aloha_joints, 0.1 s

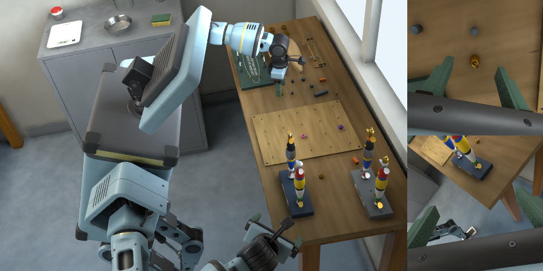R joints 63 87 -37 123 125 -54 -27, 418 -276 1071, 27 75 -60, 83 -50 -26, 110. L joints 113 68 -104 82 91 -77 -4, 500 507 898, -1 2 -100, -32 -95 -1, 60. Torso joints 445. Base. Camera 392 -972 2126, -12 71 -70, 99 1 -15
[1.974, 1.181, -1.823, 1.437, 1.597, -1.351, -0.076, 0.55, 1.108, 1.510, -0.643, 2.141, 2.187, -0.938, -0.472, 1.00, 0.445, 0.000, 0.000, 0.000]

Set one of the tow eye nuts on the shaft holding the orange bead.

[1.939, 1.173, -1.824, 1.425, 1.591, -1.315, -0.079, 0.52, 1.108, 1.511, -0.643, 2.141, 2.188, -0.938, -0.473, 1.00, 0.445, 0.000, 0.000, 0.000]
